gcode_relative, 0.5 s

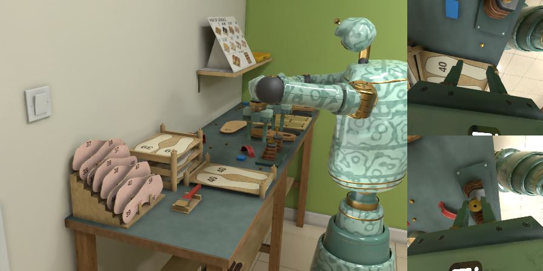R 400 -120 120, 0 -1 -100, -100 3 0, 26. L 430 138 143, 0 0 -100, -100 1 0, 52. Base. Camera 41 1692 645, 35 -89 -30, -93 -38 2

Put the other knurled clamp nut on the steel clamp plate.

T1 G91 G1 X0.4 Y0.7 Z-12.5 A0.0 B0.0 C0.0 S0.6
